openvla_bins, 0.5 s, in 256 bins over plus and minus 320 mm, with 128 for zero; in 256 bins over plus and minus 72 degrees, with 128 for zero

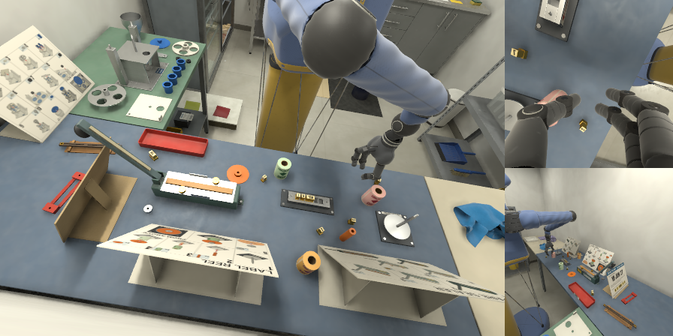R 450 10 927, -11 56 82, -16 -83 54, 34, tips 0 -26 177, 15 39 178, -15 22 178. Base. Camera 825, 11 -56 -82

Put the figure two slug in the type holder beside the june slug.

166 134 141 126 133 136 57 128 128 128 128 128 128 128 128 128 128 128 128
